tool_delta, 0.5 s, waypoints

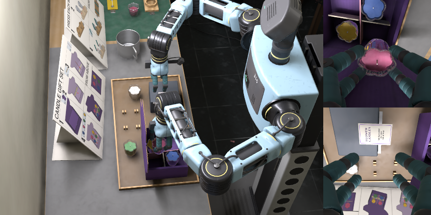R 25 1467 1279, 0 100 0, 11 0 -99, 49, tips 18 -33 131, 19 33 131, -19 33 131, -19 -32 131. L 28 1483 1011, -11 99 -4, 26 -1 -96, 33, tips 19 24 130, 19 -25 131, -19 -25 131, -19 25 131. Base. Camera 1663, 2 79 62, 100 -2 0

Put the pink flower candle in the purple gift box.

R500500500500500500501t500500500i500500500m500500500r500500500 L500482537503500517485t500489497i500519494m500519493r500480493 B500500500
